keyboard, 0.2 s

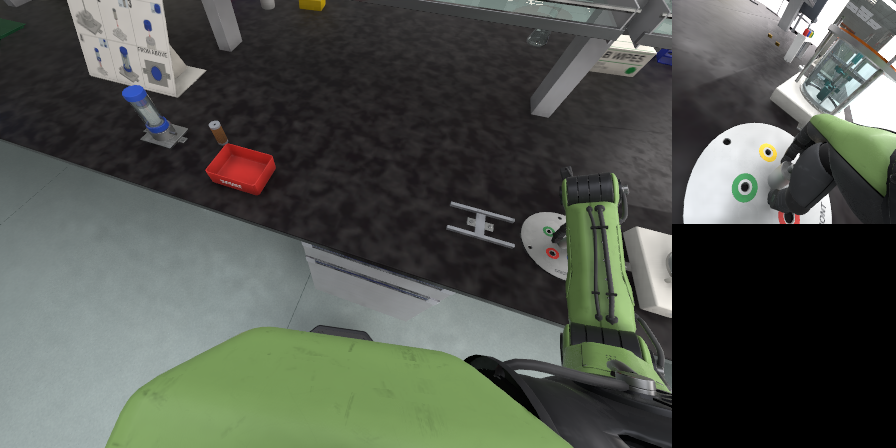R 584 570 268, 4 100 -1, 97 -4 -23, 20, tips 15 22 124, 15 71 126, 6 44 74, -10 40 66. Base. Camera 1405, 0 87 49, 100 0 0

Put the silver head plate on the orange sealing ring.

> x6 thumb 0 2 0 index 0 -3 0
